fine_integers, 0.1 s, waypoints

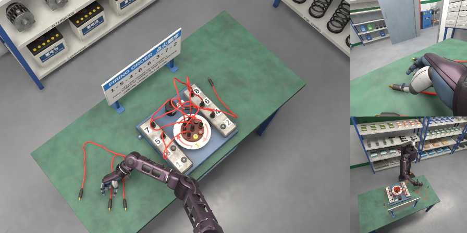R 557 -123 61, -34 67 -66, 89 46 0, 15, tips 13 20 105, 13 59 105, 5 36 63, -9 34 56, -18 33 50. Base. Camera 157 -23 1744, 20 -32 -93, -83 -56 1
55734,-12319,6106,-12300,-20085,-5560,1534,1270,1962,10477,1280,5872,10536,482,3639,6252,-868,3377,5551,-1833,3276,5020,0,0,0

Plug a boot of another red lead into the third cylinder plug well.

55511,-11915,4124,-11569,-20502,-5230,1545,1255,1954,10477,1266,5852,10530,568,3662,6239,-877,3369,5469,-1813,3270,5025,11,26,1
